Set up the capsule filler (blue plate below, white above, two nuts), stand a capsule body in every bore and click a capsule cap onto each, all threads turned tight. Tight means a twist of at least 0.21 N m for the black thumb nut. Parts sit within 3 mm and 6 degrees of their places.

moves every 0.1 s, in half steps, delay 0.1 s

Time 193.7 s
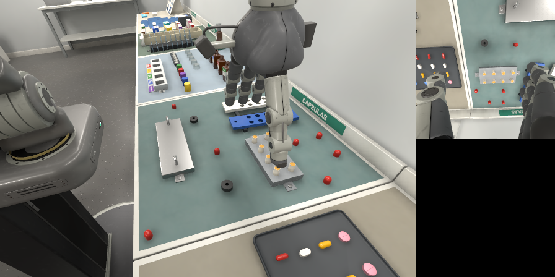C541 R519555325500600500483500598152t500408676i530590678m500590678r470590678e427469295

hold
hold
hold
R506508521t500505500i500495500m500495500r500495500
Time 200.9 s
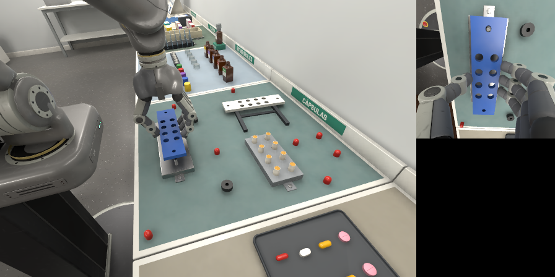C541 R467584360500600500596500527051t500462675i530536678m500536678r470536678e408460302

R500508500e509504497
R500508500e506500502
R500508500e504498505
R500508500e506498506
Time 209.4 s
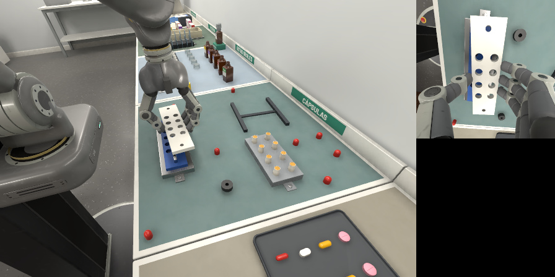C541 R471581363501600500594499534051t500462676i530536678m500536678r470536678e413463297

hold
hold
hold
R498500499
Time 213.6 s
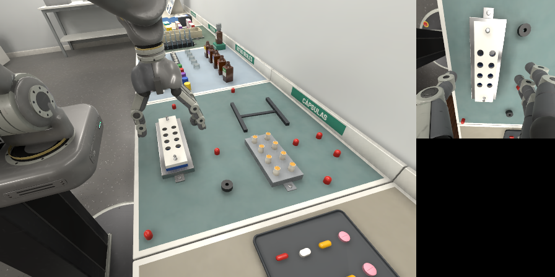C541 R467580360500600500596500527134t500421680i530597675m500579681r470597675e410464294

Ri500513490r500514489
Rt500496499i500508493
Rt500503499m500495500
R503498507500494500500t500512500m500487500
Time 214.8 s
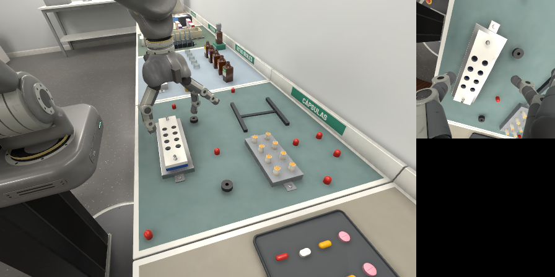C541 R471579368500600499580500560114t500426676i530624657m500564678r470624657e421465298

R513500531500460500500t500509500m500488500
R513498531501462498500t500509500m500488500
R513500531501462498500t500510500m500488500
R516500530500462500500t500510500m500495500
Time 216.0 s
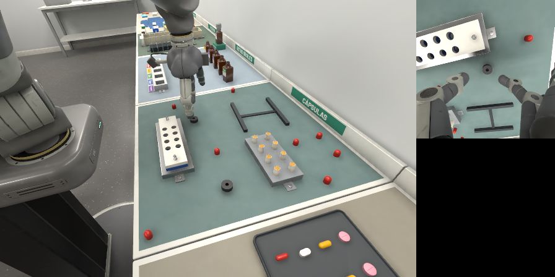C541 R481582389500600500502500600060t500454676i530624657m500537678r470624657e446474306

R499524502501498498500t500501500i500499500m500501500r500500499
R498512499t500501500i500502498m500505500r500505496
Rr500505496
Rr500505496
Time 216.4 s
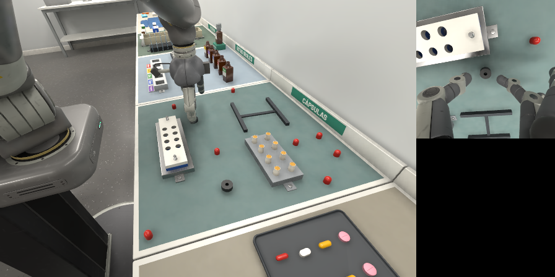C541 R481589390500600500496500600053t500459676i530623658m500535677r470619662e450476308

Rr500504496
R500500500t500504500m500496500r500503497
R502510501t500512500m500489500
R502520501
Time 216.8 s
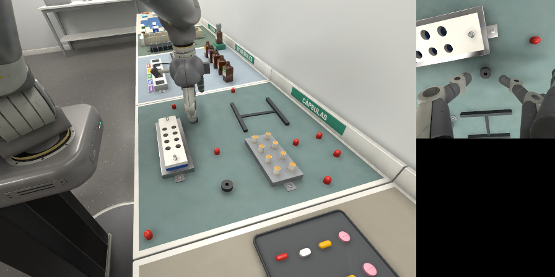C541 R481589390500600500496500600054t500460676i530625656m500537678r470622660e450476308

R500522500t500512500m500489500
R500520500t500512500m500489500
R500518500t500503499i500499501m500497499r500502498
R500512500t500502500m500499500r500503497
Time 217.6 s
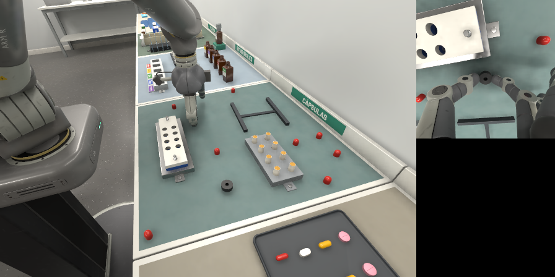C541 R481595390500600500496500600022t500476675i530622659m500521677r470620661e453477309

Rt500504499i500500501m500495498r500504497
R500496500t500509497i500493505m500488496r500502498
R500476500t500511497i500492506m500485495r500496503
R499452497500496500500i500492506m500485495r500492506
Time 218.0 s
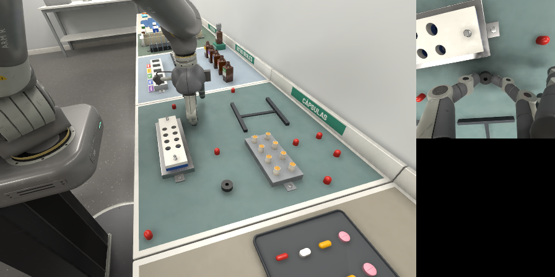C541 R481594390500600500496500600021t500477675i530618663m500521677r470619662e453477309

R496434481500482500500t500510497i500492505m500485495r500492506e463486468
R494432462500466500500i500492505m500484495r500492505
R493456442499450502500i500492505r500492505
R490486428499436502500i500492505r500492505
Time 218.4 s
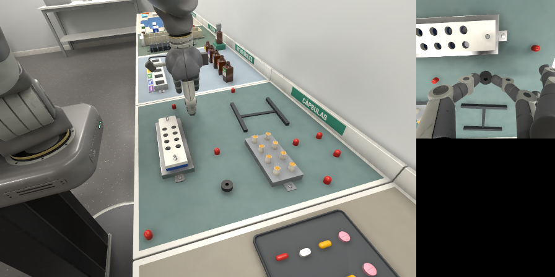C541 R480581384501600500478500597021t500477675i530608669m500521677r470609669e444474302

R489500423499430502500i500492505m500484494r500492505
R487502422499430502500i500491504
R488502425500430500500e460530430
R488500425498430499500i500495502e454532431
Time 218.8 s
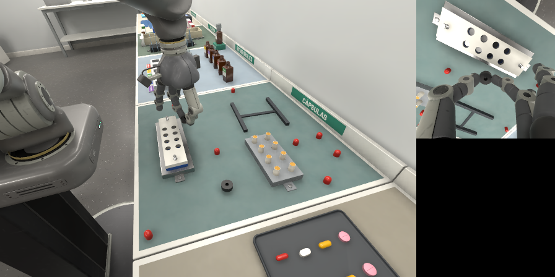C541 R478580368500600501431500572020t500477675i530598675m500521677r470601674e435478286

R487500422497430501500
R488500425497430501500
R488502425497430501500
R488502425499434502500
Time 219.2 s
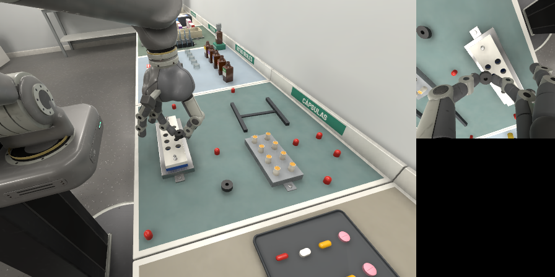C541 R475580350501600501403500525020t500477675i530595676m500521677r470600674e423485272

R491504438500446500500
R493508457498460499500
R497506479497480501500
hold
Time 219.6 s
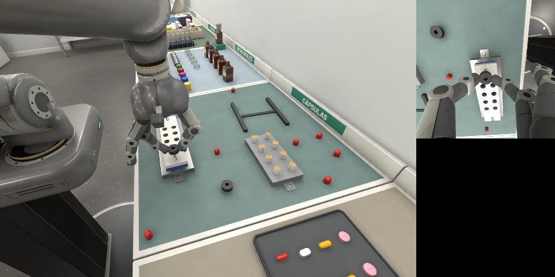C541 R473581338501600501401501488020t500477675i530595676m500521677r470600674e412490264

hold
R500500500
hold
R500504500
R499506502
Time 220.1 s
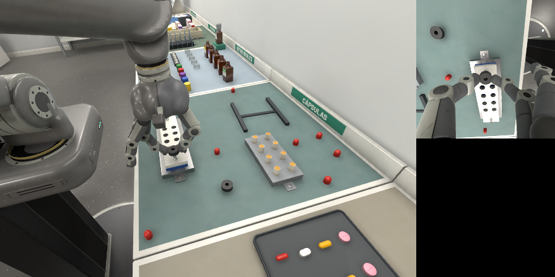C541 R473581338500600500401500488020t500477675i530595676m500521677r470600674e412490264

R499508502
R500510500500498500500
R500510500
R500510500
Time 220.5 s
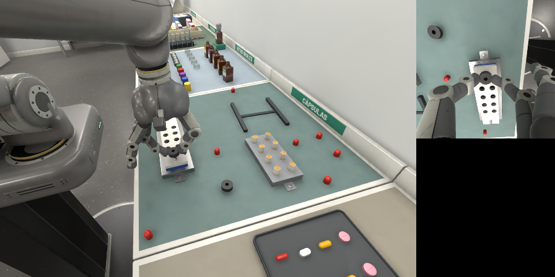C541 R473583338500600500401500488020t500477675i530595676m500521677r470600674e413491264

R500510500
R500508500
R500506500
hold
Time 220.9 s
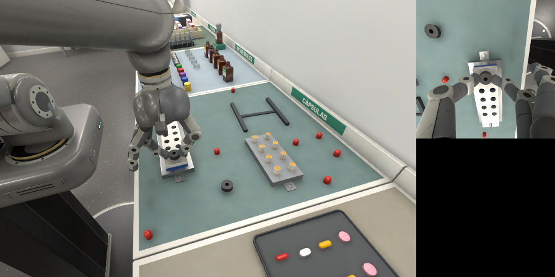C541 R473585338500600500401500487020t500477675i530595676m500521677r470600674e413491264

R500502500
R500500500
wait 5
R500500500500516500500t500511496m500482493
R499502497500538500500t500512496
R499502497500562500500
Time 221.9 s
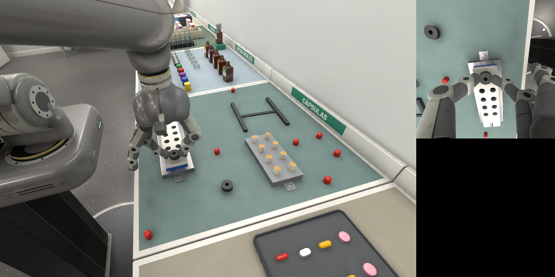C541 R473585338500600500401500489020t500477675i530595676m500521677r470600674e413491264

R500500500500582500500
R498502499500594500500
R498502499500598500500e493486510
R498502499500598500500
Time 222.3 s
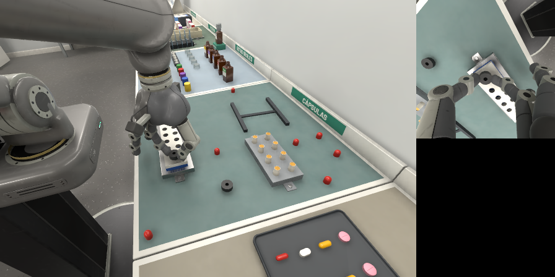C541 R473585338500600500413500549020t500477675i530595676m500520677r470600675e412487266

R498502499500598500500
R498502499500596500500
R498502499500596500500e494482516
R498502499500598500500
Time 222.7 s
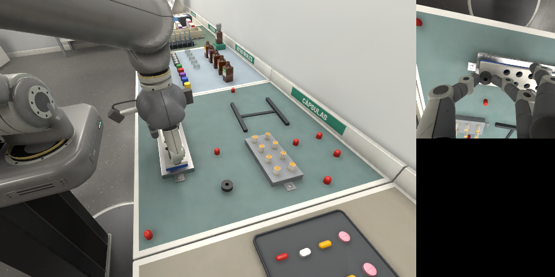C541 R473585338500600500462500592020t500477675i530595676m500520677r470600675e410483270

R498502499500598500500
R497502501500598500500
R497504501502598501500
R497504501502598501500
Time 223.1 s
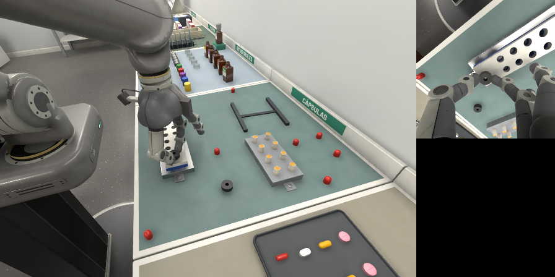C541 R473585338500600500536500593020t500477675i530595676m500520677r470600675e408478274

R497502501500598500500
R499504502500600500500
R499504502500602500500e490474537
R499504502500602500500
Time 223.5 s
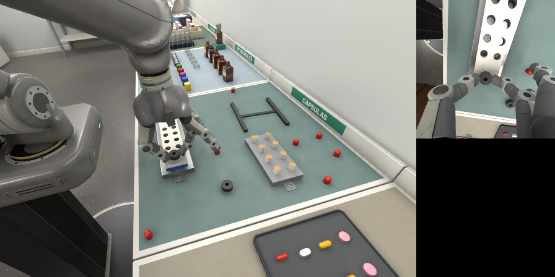C541 R473585338500600500594500533020t500477675i530595676m500520677r470600675e406471282

R499504502500602500500
R499504502500606500500
R499504502500608500500
R499504502501606498500
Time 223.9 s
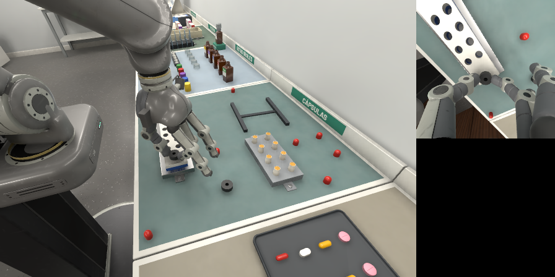C541 R473585338500600499589500455020t500477675i530595676m500520677r470600675e403464293

R500504500501604498500
R500504500500598500500e497482541
R502504501500594500500e502494516
R500504500501594498500e502498504
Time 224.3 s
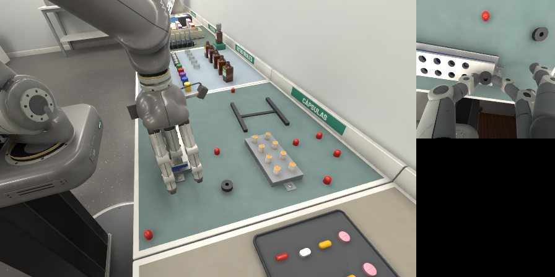C541 R473585338500600499530499405020t500477675i530595676m500521677r470600675e401458305

R500504500500592500500e502500501
R500504500500592500500e503500502
R500504500500594500500e502500501
R500504500500588500500e503500499
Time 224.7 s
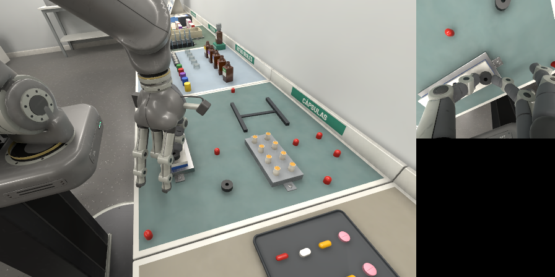C541 R473586338500600500459500409020t500477675i530595676m500521677r470600675e400458305

R500504500500576500500e503500499
R500504500500552500500e502500501
R500504500500522500500
hold
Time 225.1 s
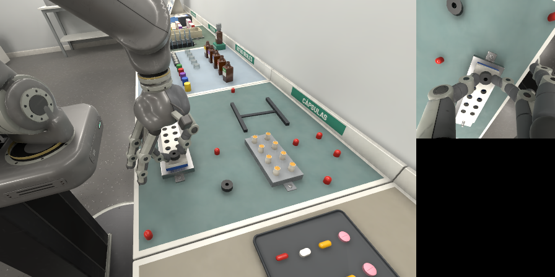C541 R473586338500600500416500445020t500477675i530595676m500521677r470600675e401458305

hold
R500500500500500500500
hold
hold
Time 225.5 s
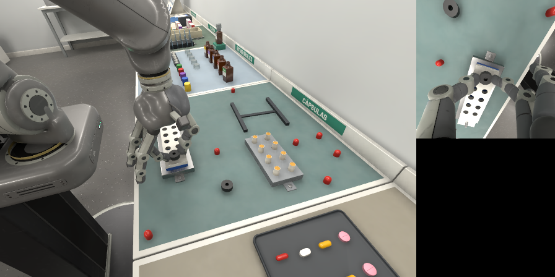C541 R473585338500600500415500447020t500477675i530595676m500521677r470600675e400458305

hold
R500500500500500500500
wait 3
R500502500500492500500t500511496m500484494
R500504500500482500500t500505499m500492498
R501500498500472500500t500499500m500501500
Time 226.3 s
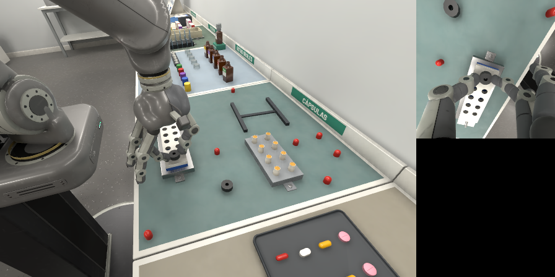C541 R473585338500600500415500447020t500477675i530595676m500521677r470600675e400458305

R501498498500460500500t500498500m500502500
R500498500500432500500t500497500m500503500
R500498500500404500500t500497500m500503500e510532435
R500498500500394500500t500497500
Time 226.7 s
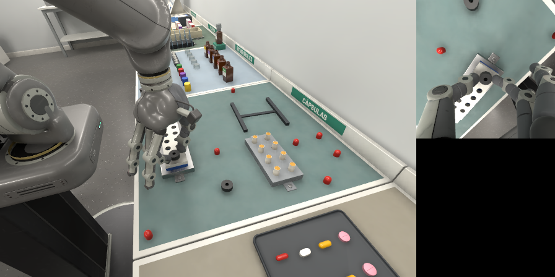C541 R473585338500600500440500420026t500475676i530595676m500523677r470600675e401461299

R500500500500394500500
R500500500500396500500t500498500i500514493m500501500r500512493
R500498500500398500500i500517491m500502500r500514491
R500498500500398500500i500520488r500513492e514536454
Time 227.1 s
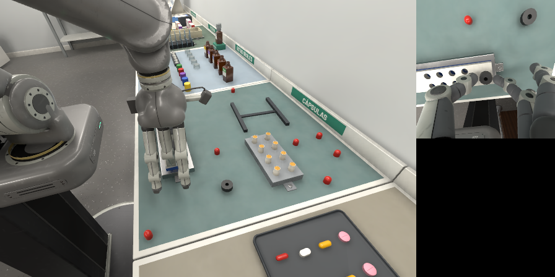C541 R473585338500600500518500402030t500472676i530598675m500525677r470603673e404469285

R499500502500398500500t500499500i500516489
R500500500500400500500i500513490m500501501r500512490
R500500500499402502500r500511491
R500500500499404502500i500504496e516528472
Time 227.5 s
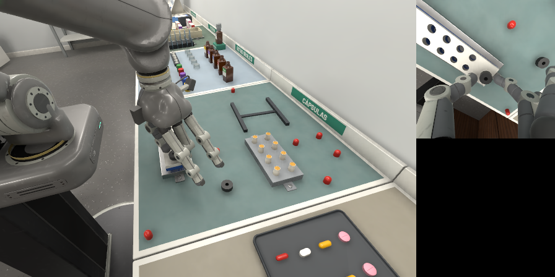C541 R473585338500600500583500444033t500471676i530620661m500527678r470616664e406476276

R500500500500404500500i500502498
R500500500500404500500r500501499
R500500500500402500500
R500500500500402500500
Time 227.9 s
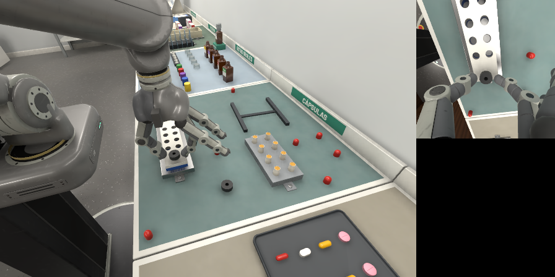C541 R473585338500600500599500516034t500471676i530624657m500528678r470624657e409482270

R500500500500404500500r500502498e512522482
R500500500500404500500
R500500500498402499500
R500500500498402499500e509518489
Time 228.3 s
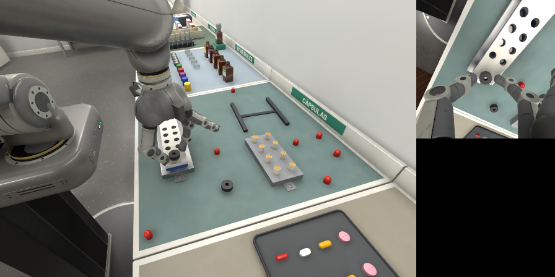C541 R473585338500600501561499579034t500471676i530624657m500528678r470623659e411487266

R500500500500404500500
R500500500499404502500
R500500500498404499500e519534479
R502500501500406500500e521546473
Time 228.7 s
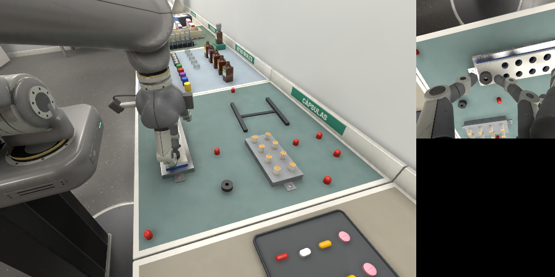C541 R473585338500600500489500599034t500471676i530624657m500528678r470623659e413491264

R501500498500408500500
R499500502500408500500e506510494
R499500502500408500500
R501500498498408499500e506506499
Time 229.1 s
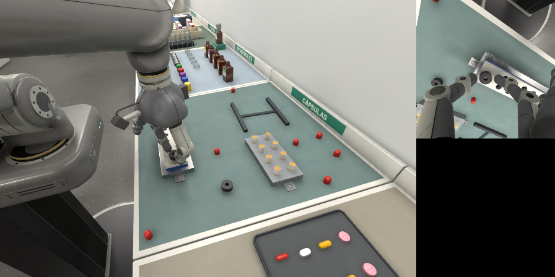C541 R473585338500600500426500567034t500471676i530624657m500528678r470623659e415497260

R500500500498410499500
R499500502500422500500
R500500500500436500500
R500504500500452500500e506506499
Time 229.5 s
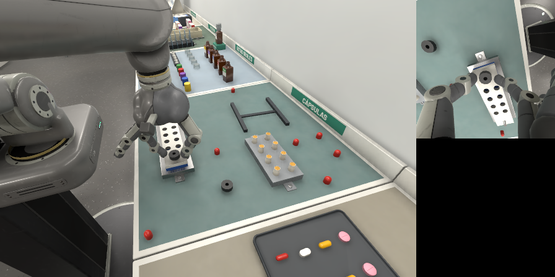C541 R473585338500600500401500512034t500471676i530624657m500528678r470623659e416498259

R500508500500468500500
R500506500500484500500
hold
hold
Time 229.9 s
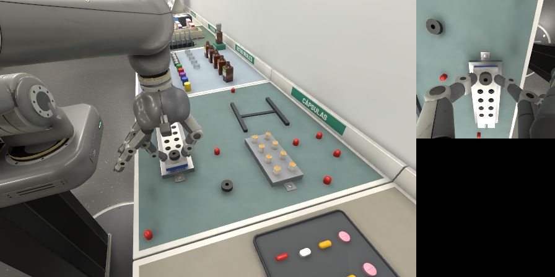C541 R473586338500600500402500479034t500471676i530624657m500528678r470623659e416499259

hold
R500500500500508500500t500504500m500495500r500502498
R500498500500518500500t500508500m500492500
R500498500499534502500t500504499i500499501m500493498r500501499
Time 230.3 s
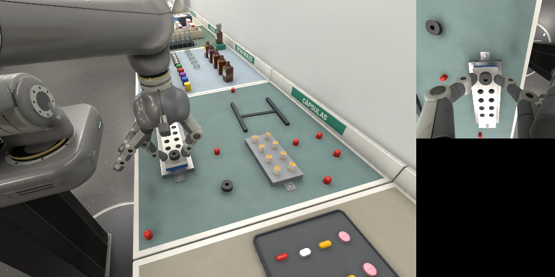C541 R473586338500600500402500481033t500471676i530624657m500527678r470623659e416499259

R500500500500550500500t500502500i500501500m500497500r500502498e502500501
R500500500500570500500t500503499i500500501m500494498r500502498
R500500500500586500500t500508498i500494505m500487496r500499501
R500500500500592500500t500513495i500493506m500480492r500495504e499498502
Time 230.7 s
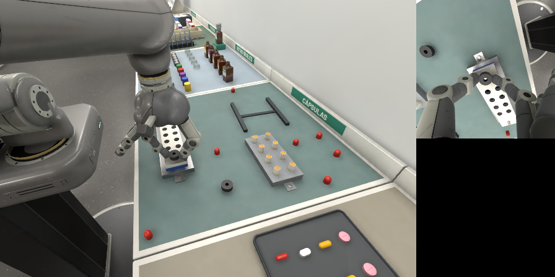C541 R473586338500600500404500528023t500475676i530625657m500522678r470622660e416498259

R500500500500592500500t500513495i500490508m500480492r500492506
R500500500500592500500t500513495i500494505m500480492r500491507
R500500500500594500500i500495503r500492506e498494503
R500500500500594500500i500497502r500492505
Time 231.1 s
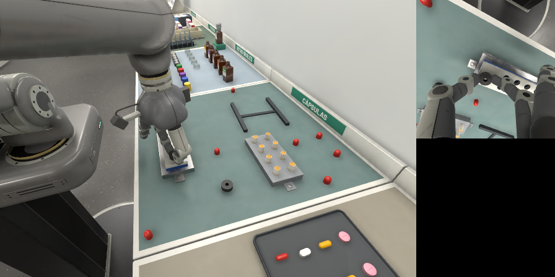C541 R473586338500600500447500585020t500477675i530611668m500520678r470613666e416497260

R500500500500592500500i500497502r500495503
R500500500500592500500i500495503r500496502e496496502
R500500500500592500500i500496502r500494503
R500500500500592500500
